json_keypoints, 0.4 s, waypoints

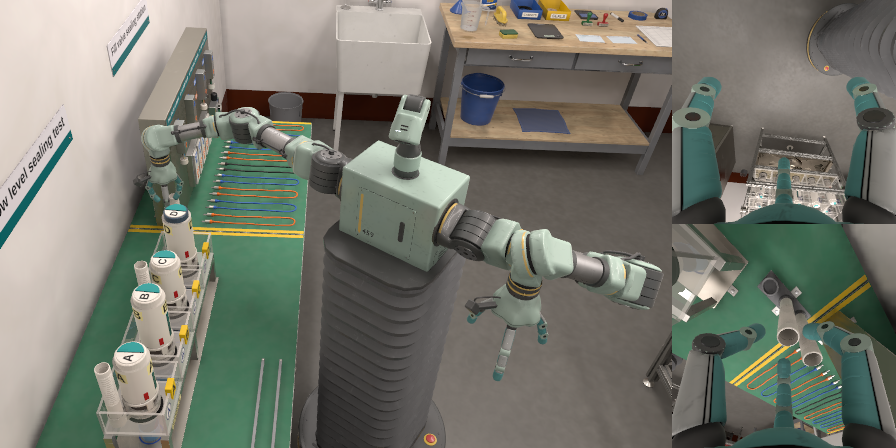R 140 -793 230, 0 0 -100, -63 -78 0, 50, tips 0 -33 147, 29 16 146, -28 16 146. L 303 398 527, 0 0 -100, -26 -97 0, 142, tips 0 82 147, 71 -41 147, -71 -41 147. Base. Camera 1158 539 1447, -65 -42 -63, -57 82 5
{"right": {"points": [139.7, -792.7, 349.5, 161.3, -765.6, 229.5, 117.8, -819.9, 229.6], "thumb": [0.0, -32.8, 146.6], "index": [28.7, 16.2, 146.4], "middle": [-28.3, 16.4, 146.3]}, "left": {"points": [302.2, 398.3, 646.8, 281.5, 320.1, 526.7, 323.7, 476.6, 527.0], "thumb": [0.0, 82.0, 146.6], "index": [71.1, -41.0, 146.5], "middle": [-71.1, -41.0, 146.5]}, "base": [0.0, 0.0, 0.000]}

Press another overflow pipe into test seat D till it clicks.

{"right": {"points": [129.6, -795.4, 346.1, 151.7, -768.9, 226.1, 107.0, -822.0, 226.2], "thumb": [0.0, -32.9, 146.6], "index": [28.5, 16.0, 146.3], "middle": [-28.1, 16.8, 146.3]}, "left": {"points": [303.0, 398.4, 646.7, 282.3, 320.2, 526.5, 324.6, 476.8, 526.9]}, "base": [-0.1, 0.0, 0.000]}
